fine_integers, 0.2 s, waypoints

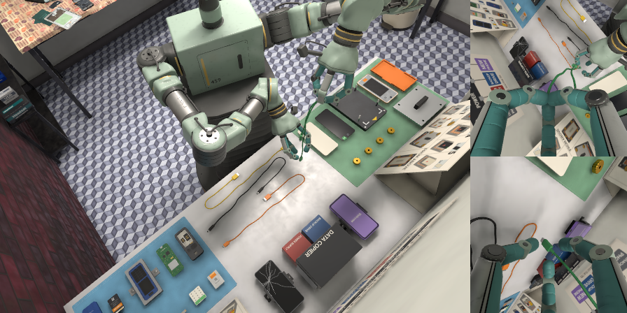R 391 148 906, 63 21 -74, 70 25 67, 33, tips 0 -24 146, 21 12 146, -21 12 146. L 426 184 1203, 31 -39 -87, -94 -25 -22, 0, tips 0 7 133, 7 -4 134, -7 -4 134. Base. Camera 871 -105 1873, -49 4 -87, 30 95 -12
39148,14769,90640,14972,21184,8052,3275,0,-2416,14638,2118,1226,14618,-2120,1228,14618,42583,18375,120299,22677,-18535,7631,0,0,654,13322,731,-430,13356,-685,-418,13373,0,0,0

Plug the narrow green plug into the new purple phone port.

40468,15148,90255,14955,21203,8105,3348,0,-2403,14595,2142,1248,14628,-2142,1248,14628,42585,18294,120256,22680,-18534,7619,0,0,-388,12548,-765,468,12054,755,434,12131,5,2,-2
